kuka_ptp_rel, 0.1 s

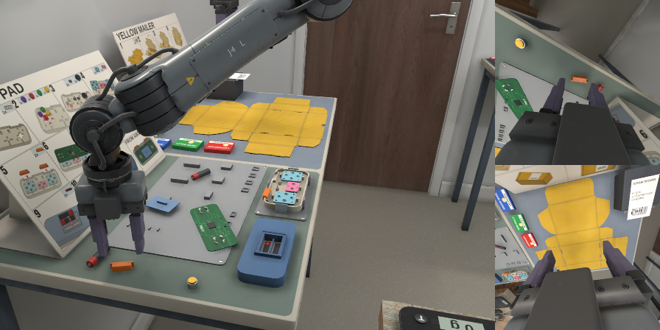R joints -9 -7 13 111 -25 -102 10, 370 -268 257, 0 0 -100, 0 -100 0, 94. L joints 1 8 32 62 -16 -66 91, 337 476 47, 0 0 -100, 95 32 0, 47. Torso joints 743. Base. Camera 9 964 470, 21 -87 -45, -97 -24 0

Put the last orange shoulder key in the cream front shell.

R: PTP_REL {A1 0.05, A2 0.00, A3 -0.05, A4 -0.05, A5 0.01, A6 0.01, A7 0.05}
L: PTP_REL {A1 0.73, A2 0.28, A3 0.57, A4 -1.19, A5 -0.19, A6 0.21, A7 -0.12}
